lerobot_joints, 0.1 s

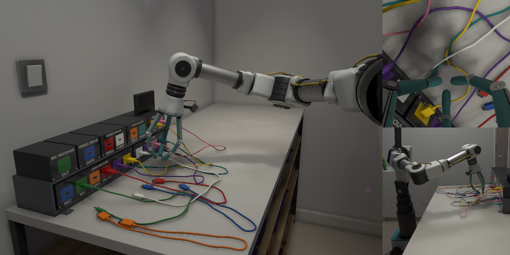R joints 79 55 -57 91 -107 92 98, 653 -284 58, 26 6 -96, -37 93 -5, 17, tips 0 -15 199, 13 8 199, -13 7 199. Torso joints 247. Base. Camera 199 548 393, 37 -89 -25, -93 -38 -1
{"j1.pos": 78.6, "j2.pos": 54.9, "j3.pos": -57.1, "j4.pos": 90.6, "j5.pos": -106.6, "j6.pos": 91.9, "j7.pos": 97.8, "grip.pos": 10, "thumb_x.pos": 0.0, "thumb_y.pos": -15.0, "thumb_z.pos": 199.3, "index_x.pos": 12.9, "index_y.pos": 7.7, "index_z.pos": 199.4, "middle_x.pos": -12.7, "middle_y.pos": 7.5, "middle_z.pos": 199.5, "t1.pos": 246.7, "forward.pos": 0.0, "left.pos": 0.0, "turn_left.pos": 0.0}

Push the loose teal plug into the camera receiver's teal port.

{"j1.pos": 79.5, "j2.pos": 51.0, "j3.pos": -58.1, "j4.pos": 82.5, "j5.pos": -107.3, "j6.pos": 94.6, "j7.pos": 101.0, "grip.pos": 10, "thumb_x.pos": 0.0, "thumb_y.pos": -15.1, "thumb_z.pos": 199.5, "index_x.pos": 13.1, "index_y.pos": 7.8, "index_z.pos": 199.3, "middle_x.pos": -13.3, "middle_y.pos": 7.7, "middle_z.pos": 199.6, "t1.pos": 246.7, "forward.pos": 0.1, "left.pos": 0.0, "turn_left.pos": 0.0}
